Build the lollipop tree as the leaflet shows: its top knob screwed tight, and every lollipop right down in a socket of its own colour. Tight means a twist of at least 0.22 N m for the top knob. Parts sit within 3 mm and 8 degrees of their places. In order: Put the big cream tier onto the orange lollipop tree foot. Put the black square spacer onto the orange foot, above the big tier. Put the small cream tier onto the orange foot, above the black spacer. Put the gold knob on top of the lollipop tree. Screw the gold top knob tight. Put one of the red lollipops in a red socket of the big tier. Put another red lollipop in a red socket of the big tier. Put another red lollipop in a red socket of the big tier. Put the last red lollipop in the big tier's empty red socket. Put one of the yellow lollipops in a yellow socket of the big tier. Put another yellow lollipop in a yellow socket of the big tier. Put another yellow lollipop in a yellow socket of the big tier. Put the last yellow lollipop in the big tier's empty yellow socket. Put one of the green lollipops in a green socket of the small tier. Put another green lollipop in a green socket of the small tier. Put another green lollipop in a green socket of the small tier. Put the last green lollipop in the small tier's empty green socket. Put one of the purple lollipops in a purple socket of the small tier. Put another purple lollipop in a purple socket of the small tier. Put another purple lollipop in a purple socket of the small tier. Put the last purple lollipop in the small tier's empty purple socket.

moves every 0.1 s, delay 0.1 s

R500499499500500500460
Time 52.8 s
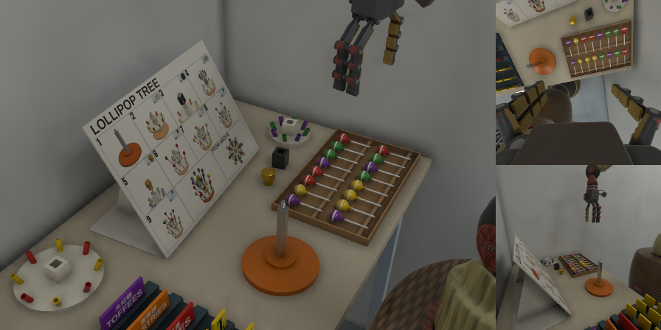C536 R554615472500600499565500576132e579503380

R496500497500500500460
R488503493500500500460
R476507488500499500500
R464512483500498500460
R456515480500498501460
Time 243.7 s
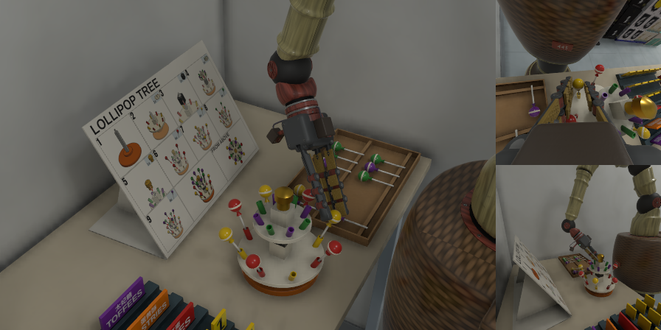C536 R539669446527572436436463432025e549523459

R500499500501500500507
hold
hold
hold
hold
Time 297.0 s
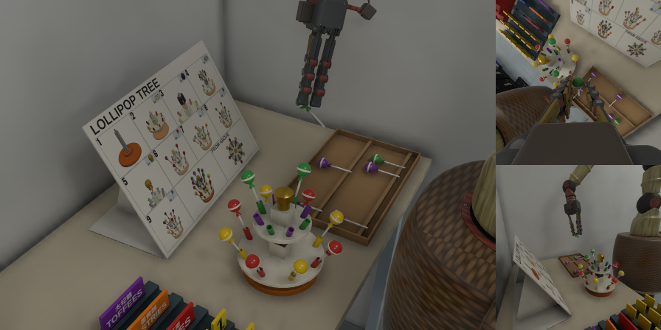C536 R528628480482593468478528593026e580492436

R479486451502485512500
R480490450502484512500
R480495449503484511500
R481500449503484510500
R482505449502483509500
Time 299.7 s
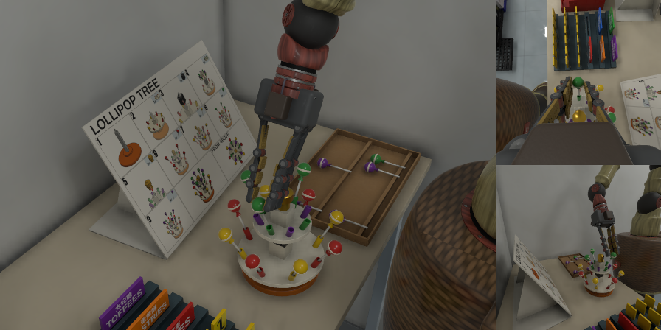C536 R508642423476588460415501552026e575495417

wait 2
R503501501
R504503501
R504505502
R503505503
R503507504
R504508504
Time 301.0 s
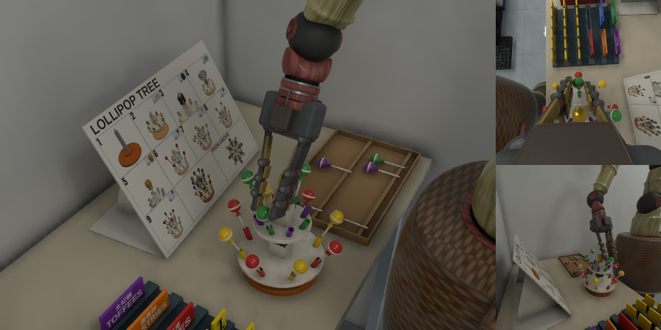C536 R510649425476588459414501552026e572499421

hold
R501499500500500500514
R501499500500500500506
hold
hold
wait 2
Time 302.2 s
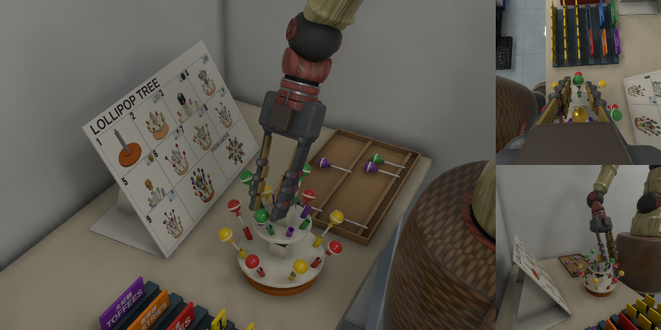C536 R510649425476588459414501552032e572499421

R502486501
R507478504501502500500
R517472508501507499500
R528473516500512497500
R537480525500515495500
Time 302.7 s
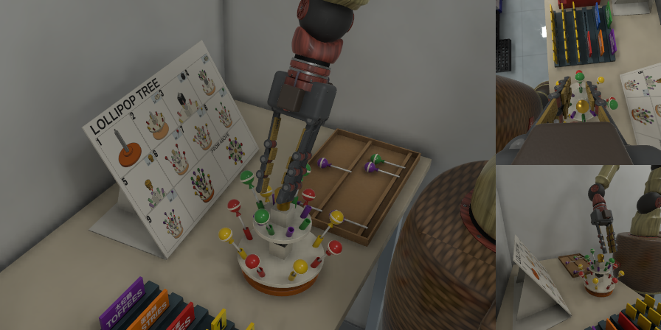C536 R514639428474589462418501558032e579494417

R541489533500516493500
R541496537499516492500
R539500538499516491500
R538503539499516490500
R536505540500516489500
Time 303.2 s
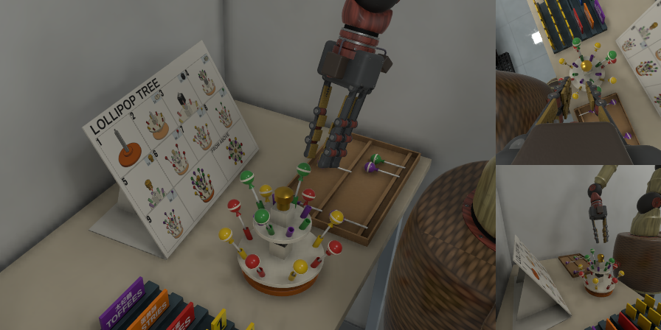C536 R534636446475591468439510579032e589489416

R535508540500516488500
R532510540500515487500
R530512540500514486500
R528513539500514486500
R526514538500514486500
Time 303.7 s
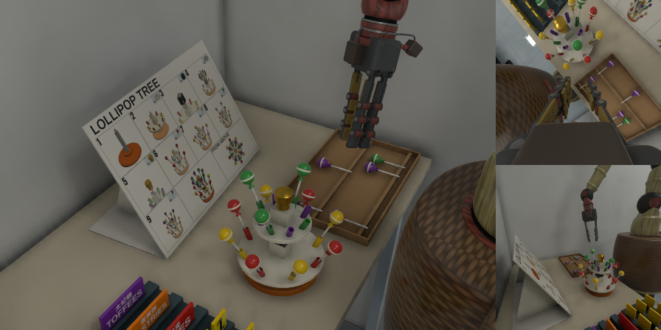C536 R551641467486595472466522592032e588491427

R525515537500513485500
R523516536501512485500
R521517536501512485500
R519518535501512484500
R518519533502512484500
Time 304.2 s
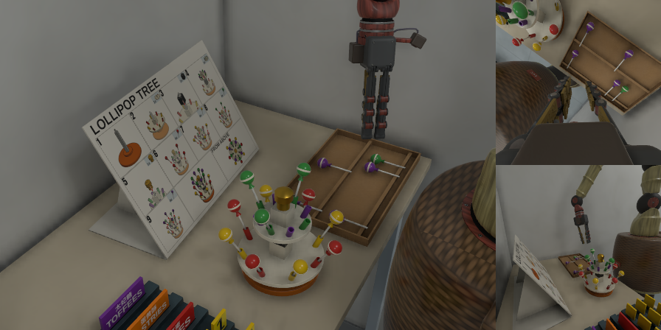C536 R562649487504596473495527596032e584497445

R517520532502511484500
R516521531502511484500
R514522530503511484500
R513523529503511484500
R512524527503510484500
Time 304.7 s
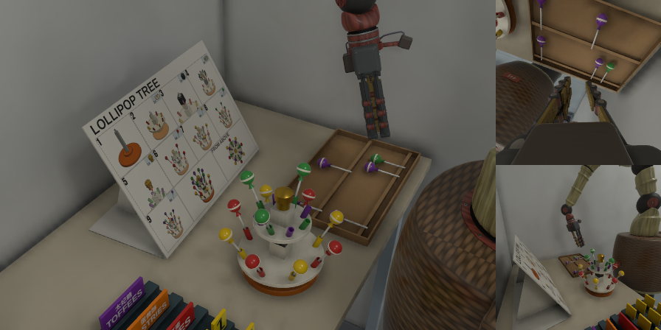C536 R570661504526592472522523595032e577510463

R510525526504509484500
R509526524504509484500
R507527522504509484500
R506528519504509484500
R504526514504507486500
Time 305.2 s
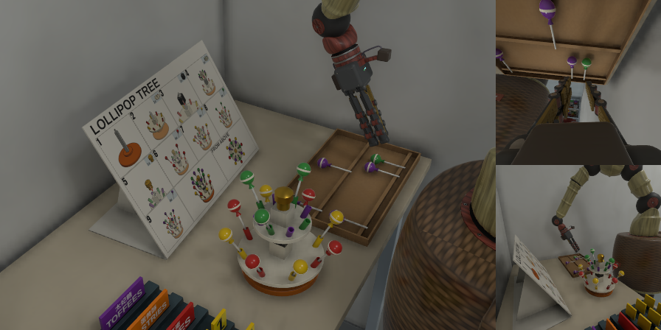C536 R575674518546584470543509590032e569530479

R502523507503504491500
R501516501502502496500
R501507498
R500501498
hold
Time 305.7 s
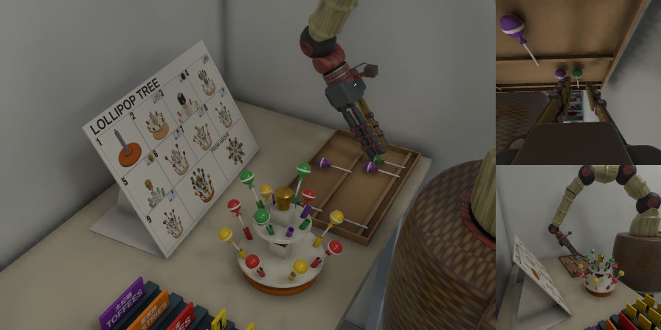C536 R576683521553579469549501587032e564543485

hold
R500499499
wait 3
R500498497
hold
R500498497
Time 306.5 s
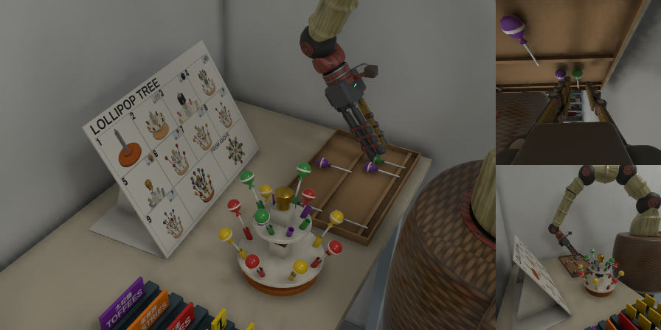C536 R576683521553579469549501587032e564543485

R500498498
hold
R500498499500500500496
R499503499
R499510499501500499500
R499514499
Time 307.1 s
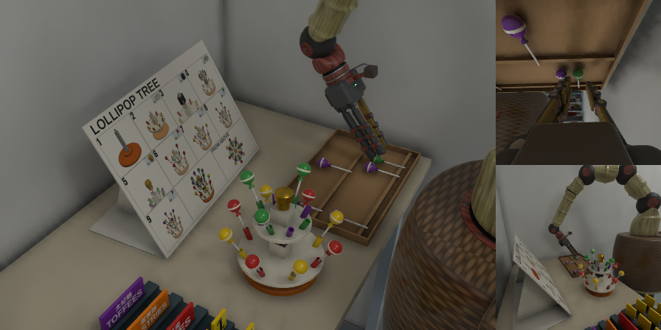C536 R576684521553579469549501587032e564543485

R500513499
R500507499
hold
hold
hold
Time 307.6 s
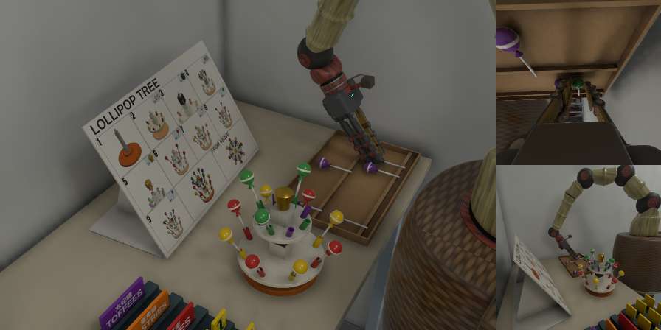C536 R576690521554579470549500587028e563548487

hold
R500499499
hold
R500498499500500500495
hold
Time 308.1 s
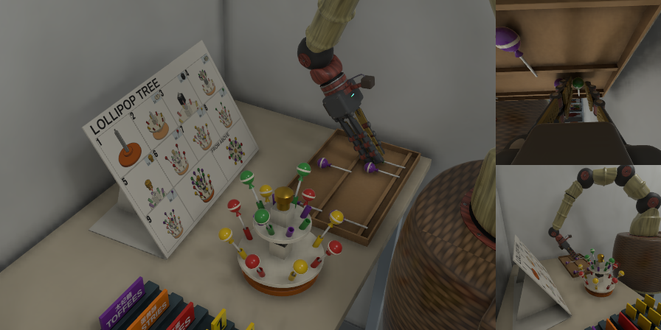C536 R575690521554579470549500587028e563548487

R501498498
hold
hold
R500498499500500500504
hold
hold
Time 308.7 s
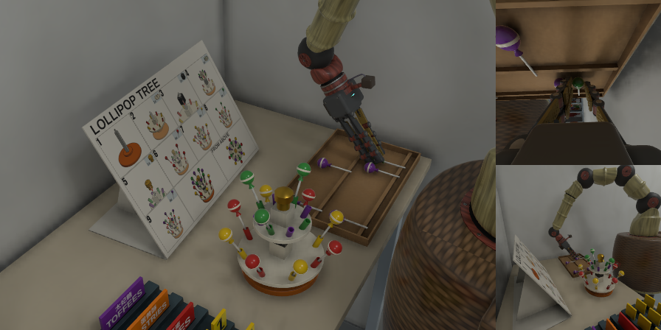C536 R576690521554579470549500587026e563548487

hold
hold
R500489499
R500479498
R498470495501502497500
R496467490501505494500
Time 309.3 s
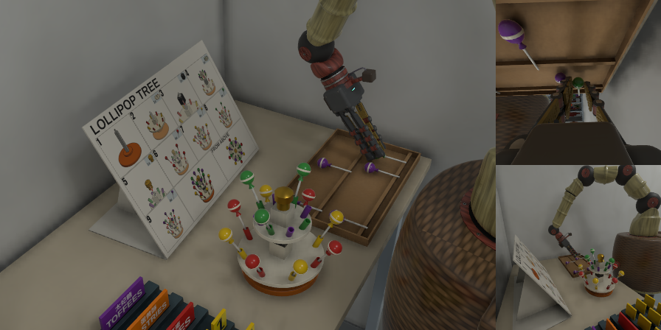C536 R576684520554579470549499587026e563545486

R492468482501509490500
R489472474502512487500
R488476471502513485500
R489479471501513485500
R490482472500513485500
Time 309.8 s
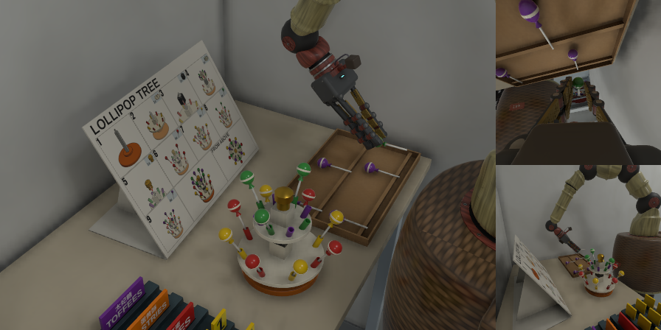C536 R571670509563568463562484577026e558538480

R491484473501514485500
R491485474501514485500
R492486475501514485500
R492487476500514486500
R493487477500514486500
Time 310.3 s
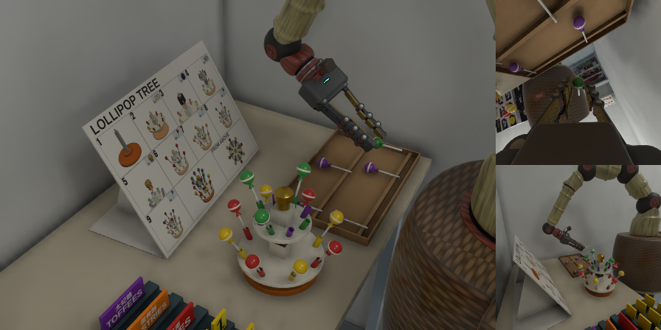C536 R566662496569551448572464559026e552541479

R493488479501514486500
R493489479501514485500
R493489480500514485500
R494489480500514486500
R495490481500513486500
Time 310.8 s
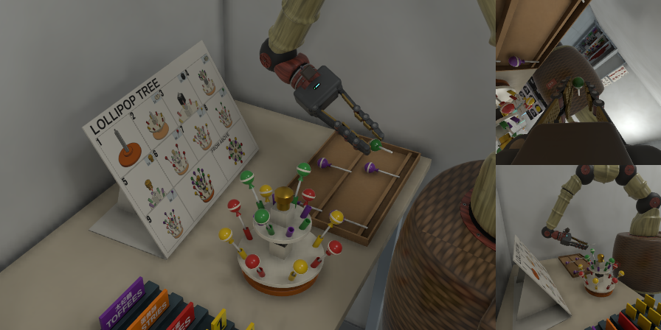C536 R562657486565534432572444541026e550546481

R495490482501513486500
R494491482500514486500
R494491482500514486500
R495492482500514486500
R495492483501514486500
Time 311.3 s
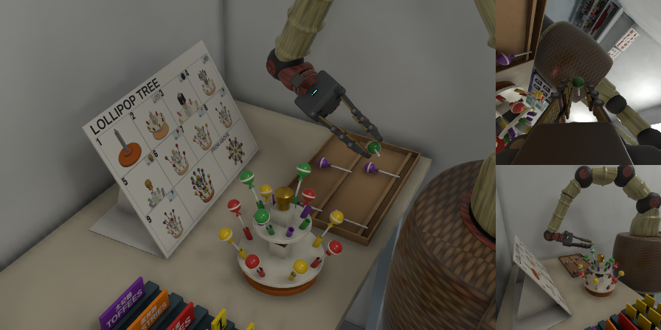C536 R559652476554519418563426523026e551550483

R495491483501514486500
R495492484500513486500
R495492484500513486500
R496493484500514486500
R496493484500514486500
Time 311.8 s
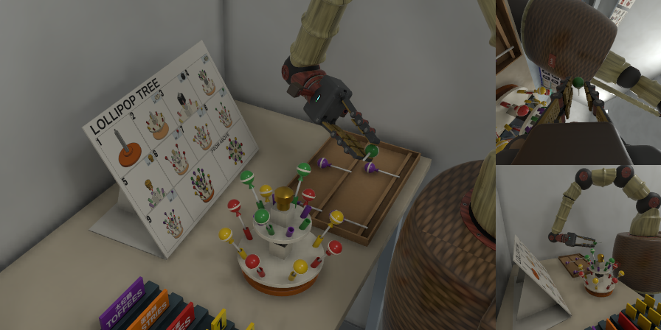C536 R556649468536509407545411509026e555551486

R496493484500513486500
R496493485501513486500
R495493485501513485500
R495493486500514485500
R496493486500514486500
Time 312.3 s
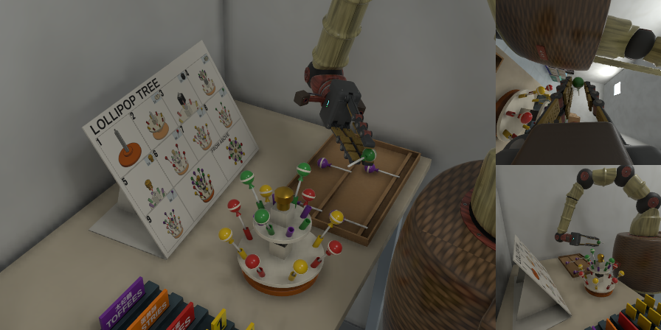C536 R553646461514503401520402500026e562549487

R496494486501513486500
R496494485501513486500
R496494486501513486500
R496494486500513486500
R496494486500513486500
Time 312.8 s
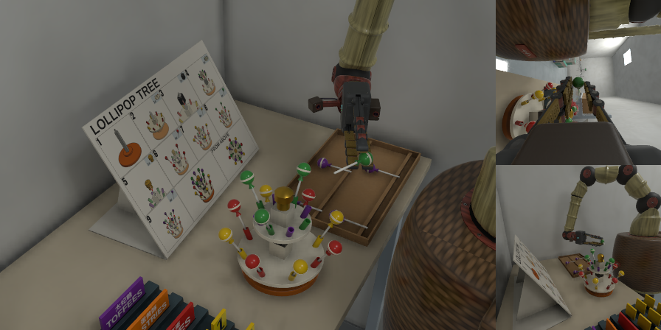C536 R551643454490503401494400497026e570543487

R496494486501513485500
R496495486501513485500
R496495486500513486500
R495495486500513486500
R495495487501513486500
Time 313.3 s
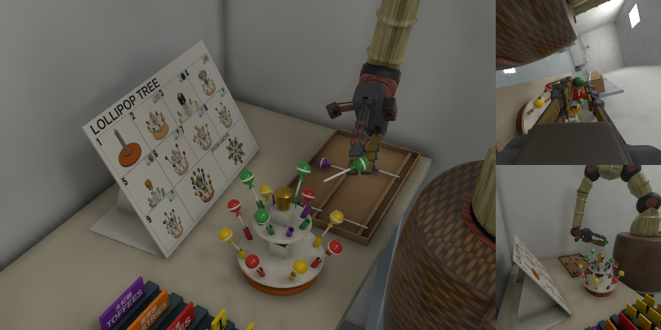C536 R549641447468509406467405502026e578535484

R495495487501512485500
R495495487500512485500
R495495487500513486500
R495496487501513486500
R495496487501513485500
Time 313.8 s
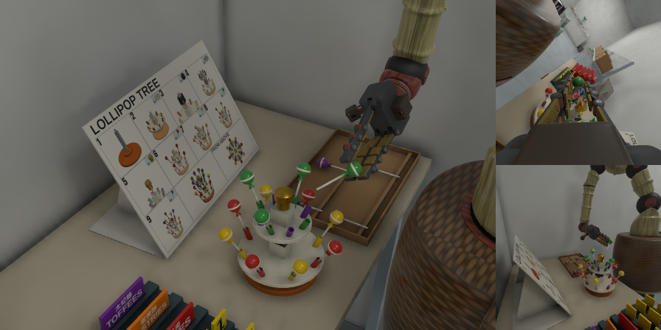C536 R546639440451520415445417512026e585524476

R494496487500512485500
R494497488500512486500
R493498488500512486500
R493499489500513485500
R493499489500513485500
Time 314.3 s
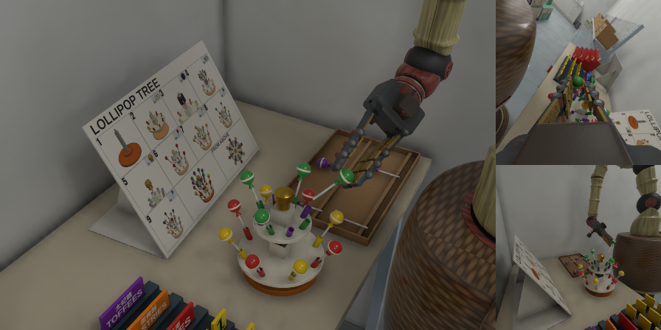C536 R542638434440536428429435526026e588512465

R493500489501512486500
R493502490501512486500
R493504493500512486500
R494505496500511487500
R495509500500507491500
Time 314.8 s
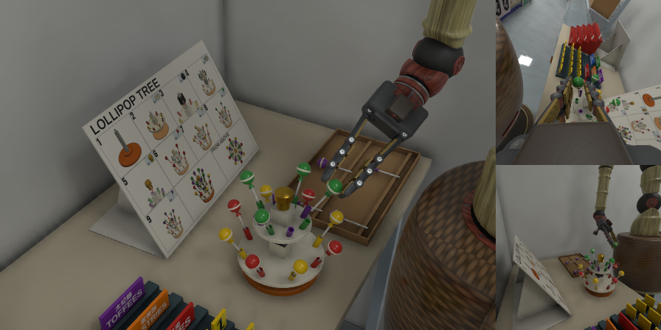C536 R538640430437553442422455543026e587502452

R495512502500504496500
R497508502
hold
hold
hold
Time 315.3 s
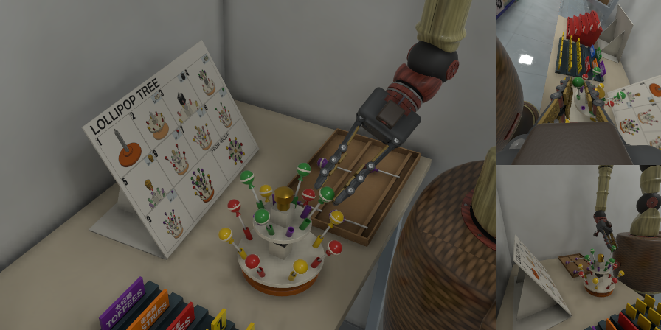C536 R536644431438556446422459547026e585502451

hold
hold
hold
hold
R501499499
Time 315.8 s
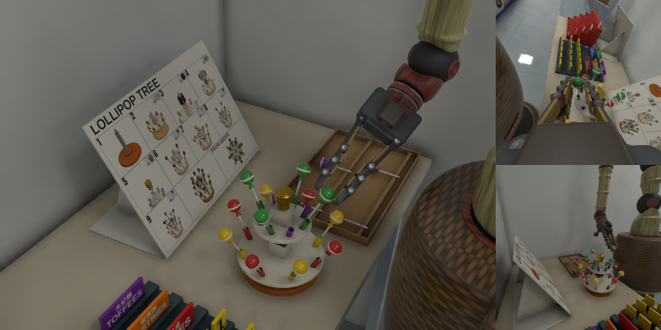C536 R536644430438556446422459547026e585502451

hold
R500502499
R499505500
R498508500
R497510501
R497510501
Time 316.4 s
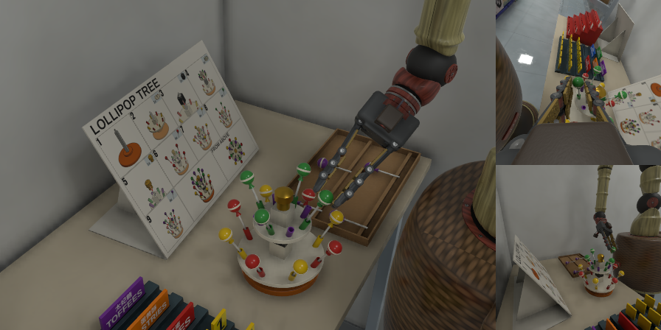C536 R536646431438556446422459547026e584504454

R497510502
R498506501
hold
hold
R500500500501500499515
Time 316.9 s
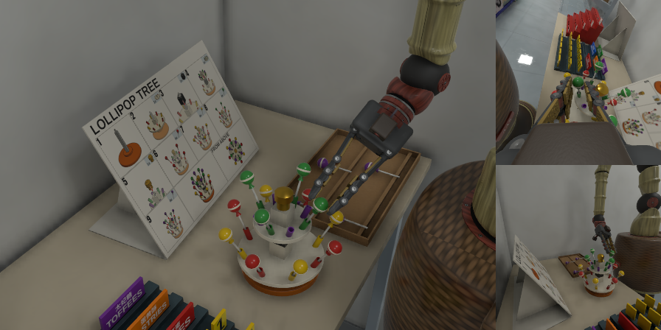C536 R534650431437556445422459547026e582508457

R500500500501500499506
hold
hold
R501499499
hold
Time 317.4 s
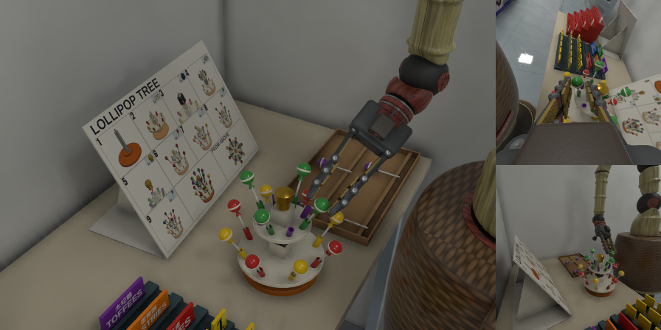C536 R534651432438556446422459547035e582508457

hold
hold
hold
hold
R502497499
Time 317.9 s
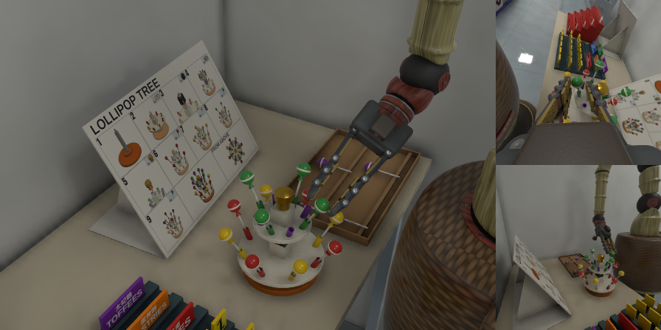C536 R534651431438557446422459547032e582508457

R505493500
R507489501
R508488502
R506490502
R503494500
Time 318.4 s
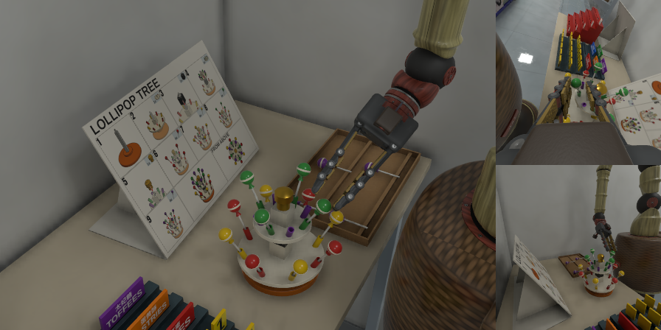C536 R536647432438557446422459547032e585505455

hold
hold
hold
R501499499
hold
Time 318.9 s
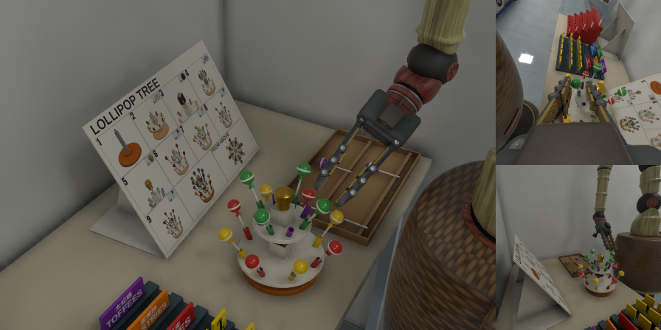C536 R537646432438557446422459547032e585504454

R501499500
hold
R501499500
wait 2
R502497500500498503500
R504495501501496506500
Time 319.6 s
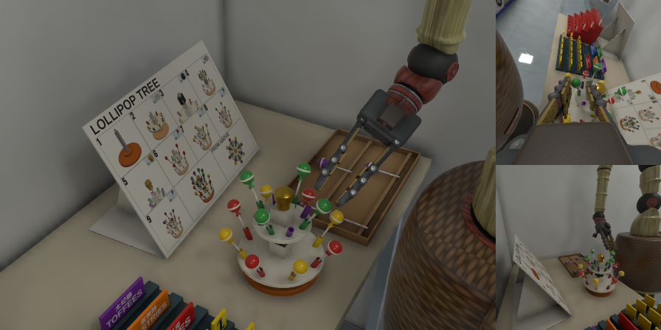C536 R537646433438556446422459547032e585504454

R505494503502493509500
R506493506503490512500
R507492508503488514500
R506493510502487514500
R505495511502487514500
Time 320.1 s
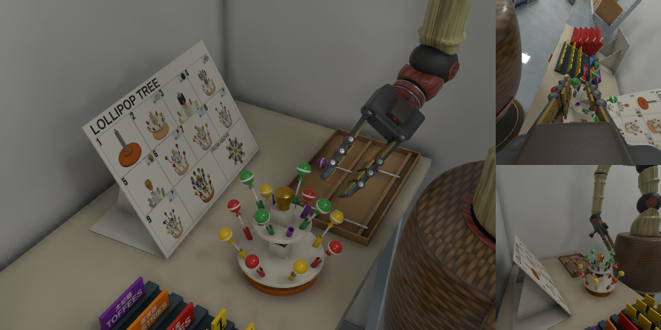C536 R540643436437546437425442532032e588508460

R505496512503487514500
R505497512503487514500
R504498512503487514500
R503499512502487514500
R503499513502487514500
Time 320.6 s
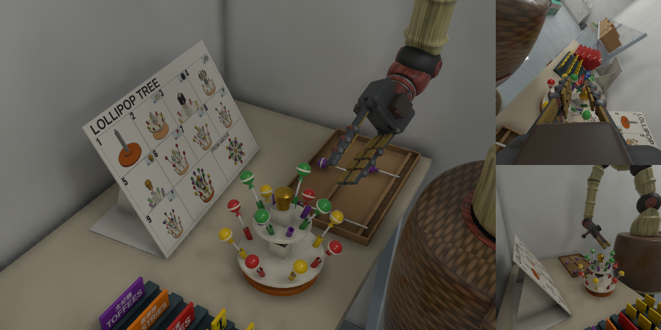C536 R542642443444534424438423512032e587516470

R503500513502487514500
R502500513502487514500
R502500512502487513500
R502500513503487513500
R502501513503486513500
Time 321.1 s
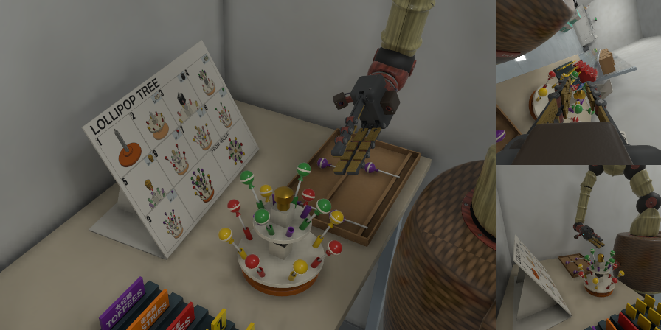C536 R544643451457524413458409496032e583526479

R501501513502486513500
R501501513502486513500
R501502513502486513500
R501502513502486513500
R501502513501486513500
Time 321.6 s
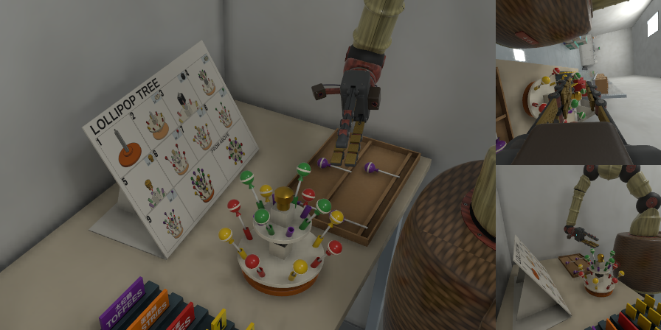C536 R544644459476519405484402485032e576534484

R501502513501486512500
R501503513502485512500
R501503513502485512500
R501503513502485512500
R501503513501485512500
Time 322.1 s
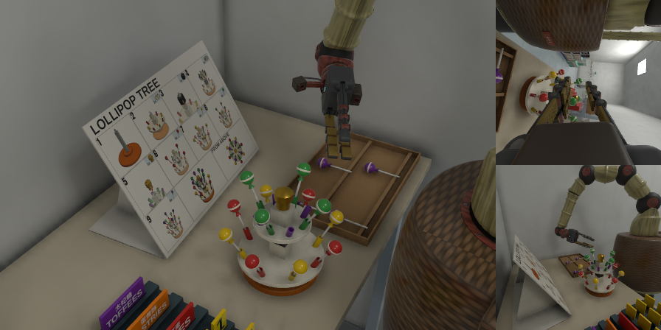C536 R545646467498518402511402482032e567541487

R500503513501485512500
R500503513501485512500
R501504513501485512500
R501504514501485512500
R500504513501485512500
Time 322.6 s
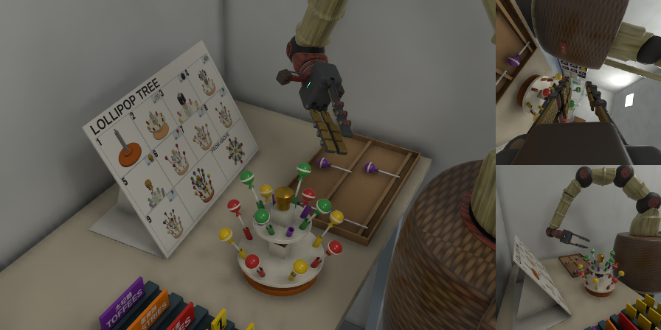C536 R545649476520522404537408487032e559547487

R500504513501485512500
R501505513500485511500
R500505514500484511500
R500506514500484511500
R500505513500484512500
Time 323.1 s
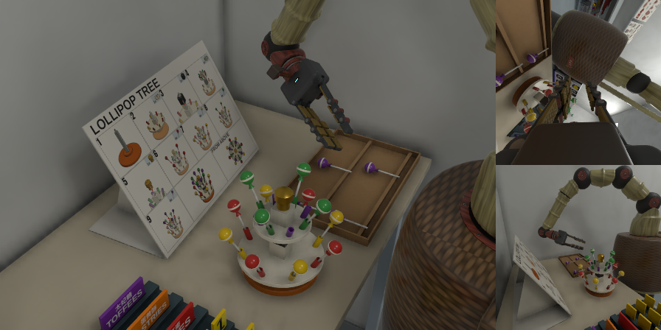C536 R545652484541528413558418501032e552551486

R501506513500485512500
R501506514500485512500
R501506514500484511500
R500506514500484511500
R500508514499485511500
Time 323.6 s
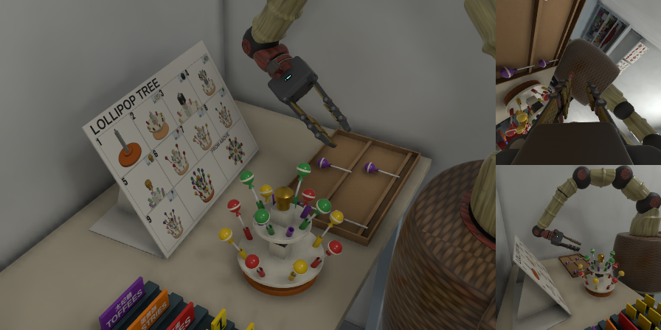C536 R545656492557538427571432520032e547552484

R500508515499485512500
R500508515499484512500
R500508514498484512500
R500509513498485512500
R501510514498485512500
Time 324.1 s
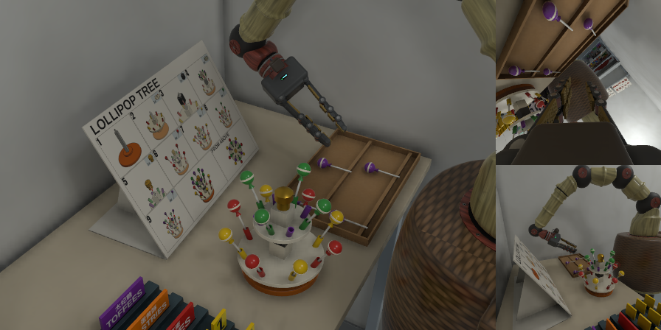C536 R545662501566549442575450543032e543552481

R500510515497485512500
R500512515497485512500
R500512515497485512500
R500512514496486512500
R499513513496486513500
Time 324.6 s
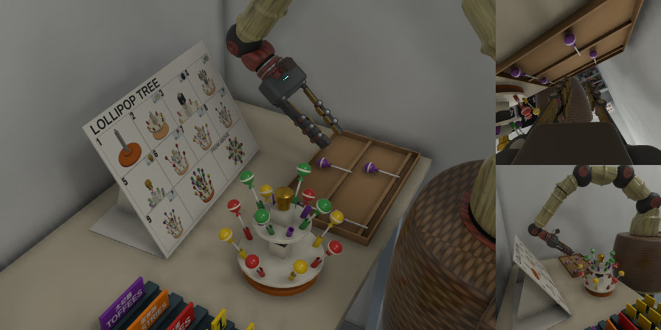C536 R545669509567560456569470565032e542551480

R498515513495487513500
R499516512495487513500
R499517511495487513500
R499517509495488513500
R499517505496492510500
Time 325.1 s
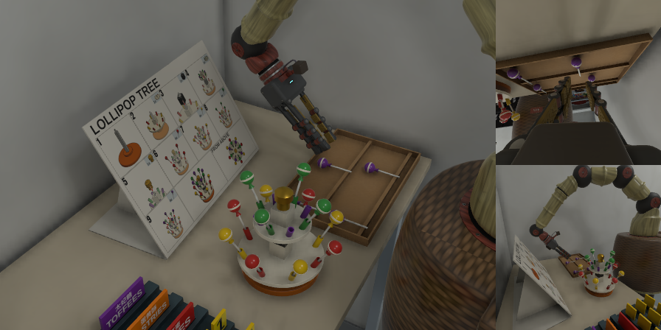C536 R544678516561571465556492583032e543551481

R500515501497496506500
R500509499
hold
hold
R500498498
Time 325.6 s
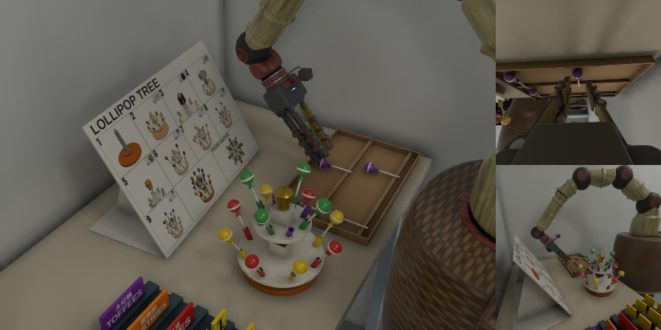C536 R543684517558574465552500586032e544554482

hold
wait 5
R500498498
hold
hold
hold
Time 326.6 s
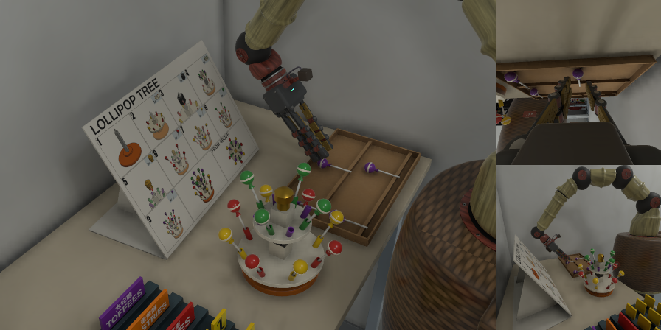C536 R543683517558574465552500586032e544554482

R501500499500498500500
R501503498500497501500
R501508498501497501500
R501511499501497500500
R500511499
R500508499
